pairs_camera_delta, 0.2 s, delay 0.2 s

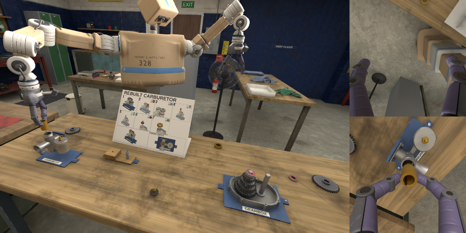R -573 20 687, -5 89 45, 31 44 -84, 22, tips 0 -18 146, 0 21 146. L 318 -250 890, -5 90 44, -96 7 -27, 126, tips 0 75 146, 0 -74 147. Base. Camera 544, 5 -90 -44

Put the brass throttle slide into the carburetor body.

R: position x=+1 y=+5 z=+2 rotation rx=-0.2 ry=-0.2 rz=+0.0 grip=-14 thumb thumb_x=+0 thumb_y=+13 thumb_z=-5 index index_x=+0 index_y=-20 index_z=-8 | L: position x=+0 y=+0 z=+0 | base forward=+0 left=+0 turn_left=+0.0
